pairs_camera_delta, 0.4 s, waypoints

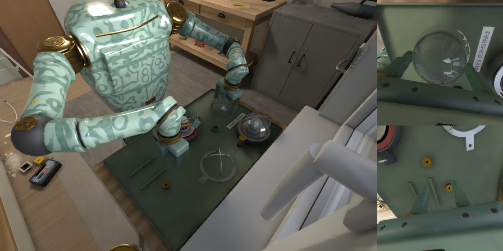R -53 110 619, 0 66 75, 70 54 -47, 45. L 166 -102 884, -9 55 83, 54 73 -43, 108. Base. Camera 649, 0 -66 -75

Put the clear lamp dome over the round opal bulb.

R: position x=+0 y=+0 z=+0 rotation rx=+0.5 ry=+0.2 rz=-0.2 | L: position x=-12 y=-9 z=-24 rotation rx=-0.2 ry=+0.4 rz=+0.2 grip=-10 | base forward=+0 left=+0 turn_left=+0.0
